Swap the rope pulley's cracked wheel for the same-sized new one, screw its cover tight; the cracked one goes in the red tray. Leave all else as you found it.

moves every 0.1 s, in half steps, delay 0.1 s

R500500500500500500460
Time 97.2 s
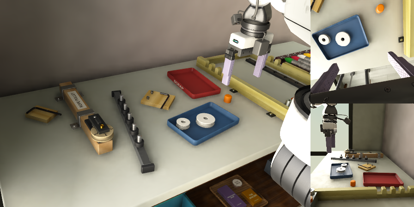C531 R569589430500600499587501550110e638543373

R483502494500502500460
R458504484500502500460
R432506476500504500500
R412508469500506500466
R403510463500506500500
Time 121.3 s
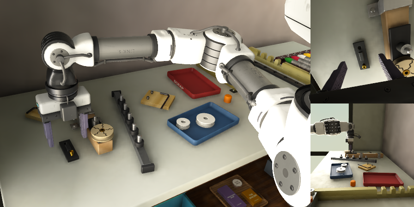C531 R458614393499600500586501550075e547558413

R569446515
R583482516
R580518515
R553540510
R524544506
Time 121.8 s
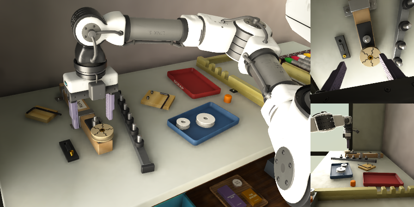C531 R476608396499600500586501550075e565557416

R505540502
R500532500
R500518500
R500506500
hold
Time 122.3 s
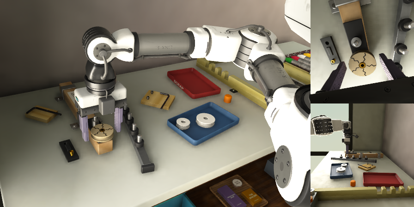C531 R478616397500600500586500550075e566560416

hold
R500500500500500500496
hold
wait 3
R500500500500500500496
hold
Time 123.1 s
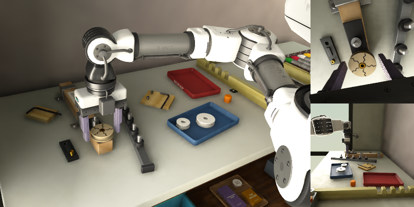C531 R478616396500600500586500550067e566560416

R500500500500500500496
hold
R500500500500500500496
hold
R500500500500500500496
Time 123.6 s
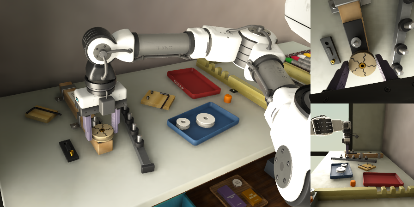C531 R478616396500600500586500550059e566560416

hold
R500500500500500500496
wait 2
R500492500
R500480500
R500468500
R503460501
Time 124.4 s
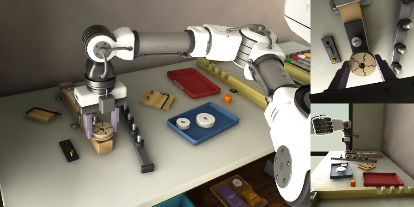C531 R478613396499600500586501550055e566558416

R515454518
R535448542500502500500
R553456562e558492496
R565474576501502497500e566502495
R571492582501502497500
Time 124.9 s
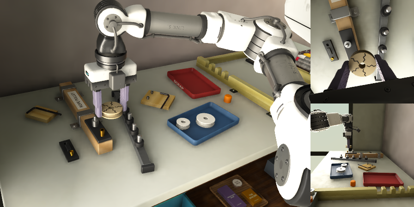C531 R486601407499600500587501550055e578555415

R572498584
R572500584500502500500
R572500584
R572500586
R572500584502502499500
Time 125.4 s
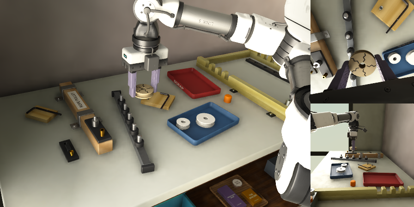C531 R506601430500600500587501548055e595558411

R572500584
R572500584
R572500584500502500500
R572500584
R572500584501502497500
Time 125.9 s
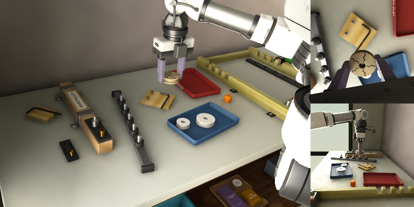C531 R526601453499600500588501547055e603559408

R571500582501502497500
R571502582
R572510584502502499500
R565530576
R551558562500502500500
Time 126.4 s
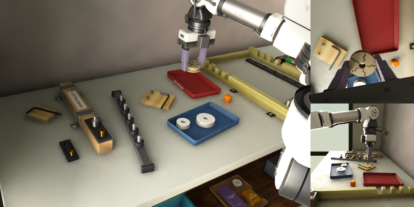C531 R545603475500600500589500546055e603560408

R533576543
R517576523502502499500
R505556509
R500526500
hold
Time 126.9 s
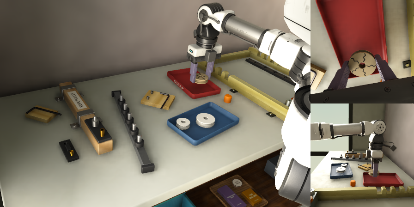C531 R552619483500600500590500544055e603568409

hold
hold
R500516500
R501534502
R501536502
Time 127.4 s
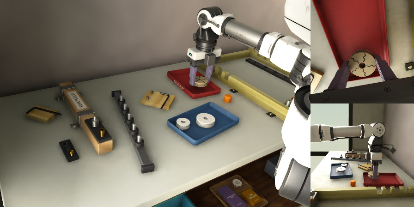C531 R552623483500600500590500544055e603570409

R501526502
R500512500
R500504500
hold
hold
R500500500
R500500500500500500511
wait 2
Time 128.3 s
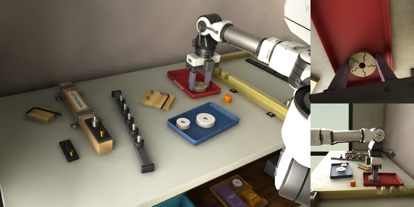C531 R552626483500600500590500544055e603571409

hold
R500496500500500500510
R500478500
R500456500
R500434494
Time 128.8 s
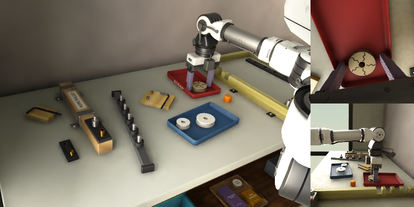C531 R552623484500600500590500544076e603569409

R500420483500498500500
R500420460
R498432432e544476475
R496456410500498500500
R496480397
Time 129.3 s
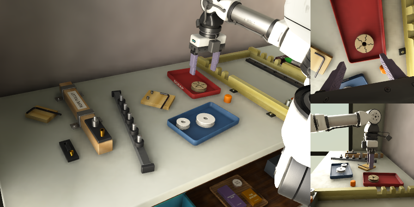C531 R552604473500600501589500545076e612561404

R496494393498498501500
R498500390
R496508391498498501500e547488461
R495518393e544476458
R498542407497498499500e535496468
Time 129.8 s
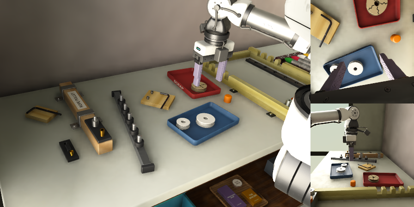C531 R551603444500600501588500547076e626558393

R499564428e531520476
R497572458498498501500e517536489
R497562482e508532497
R498536494
hold
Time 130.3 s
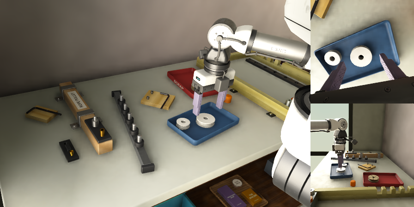C531 R550618430500600500588500548076e631564390

hold
hold
R498510501500500500494
R497522499
R497524499
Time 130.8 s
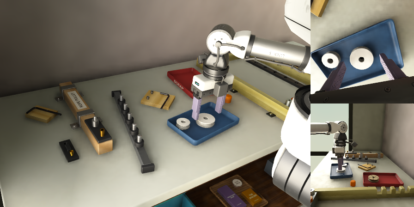C531 R550621430500600500588500548076e631565390

R498520501
R500518500
R500518500
R500510500
hold
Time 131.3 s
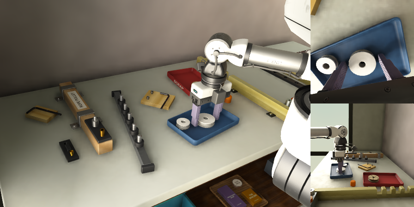C531 R549626430500600500588500548070e631568390

R500500500
R500500500500500500494
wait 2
R500500500500500500494
R500500500500500500494
R500500500500500500494
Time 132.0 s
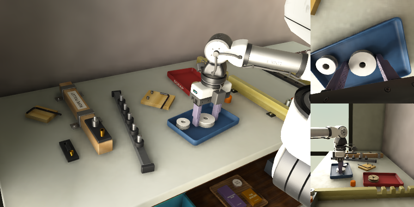C531 R549626430500600500588500548058e631568390

R500500500500500500494
R500500500500500500494
hold
R500500500500500500494
R500494500
R500480500
